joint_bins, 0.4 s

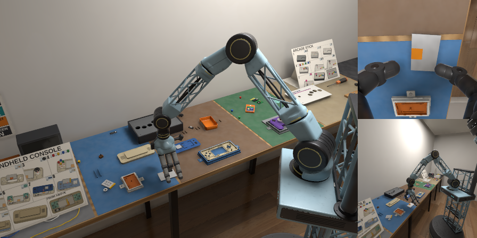R joints 19 39 24 105 -24 40 -111, 711 -11 63, 0 0 -100, -64 77 -1, 56, tips 0 -40 164, 30 124 158, 0 39 166, -30 124 158. Torso joints 513. Base. Camera 273 1112 1115, 26 -80 -55, -96 -29 -3

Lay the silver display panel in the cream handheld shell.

128 127 128 128 130 129 127 95 128 128 128 128 128 128 128 128 128 128 128 128 112 128 128 128
